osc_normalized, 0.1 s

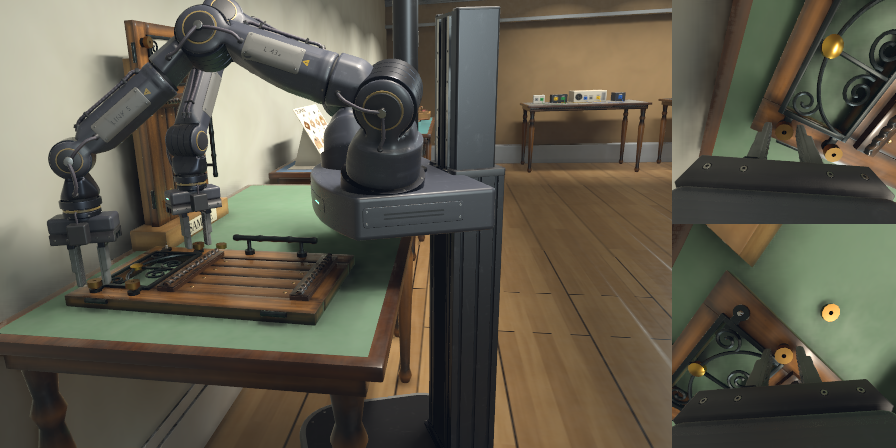R 439 -54 47, 0 0 -100, -90 -44 0, 34. L 611 138 47, 0 0 -100, -100 4 0, 34. Base. Camera 300 1126 385, -14 -95 -26, -99 16 -4

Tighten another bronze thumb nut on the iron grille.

[0.001, 0.000, -0.004, 0.000, 0.000, 0.327, 0.38, 0.001, -0.003, -0.002, -0.001, 0.001, 0.327, 0.39, 0.000, 0.000, 0.000]
